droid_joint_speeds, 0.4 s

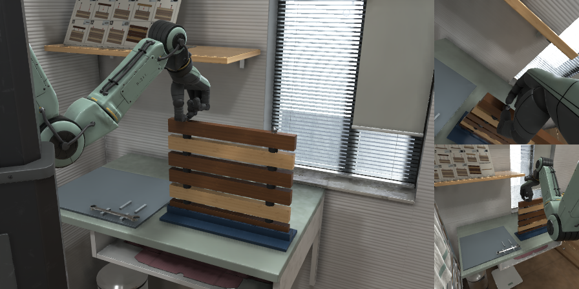R joints 68 14 116 13 -95 -17, 335 -465 1038, 0 0 -100, 69 -72 0, 6, tips 22 38 129, 24 73 131, 8 52 89, -13 48 79. Torso joints 751. Base. Camera -745 -152 1342, 89 -33 -31, -34 -94 1

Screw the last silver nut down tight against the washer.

[0.00, 0.01, -0.01, 0.00, 0.00, 0.00, 1.00, 0.000, 0.000, -0.001, 0.003, -0.013, -0.001, 0.000, 0.000, 0.000, 0.000, 0.000, 0.000, 0.000, 0.000, 0.000, 0.000]
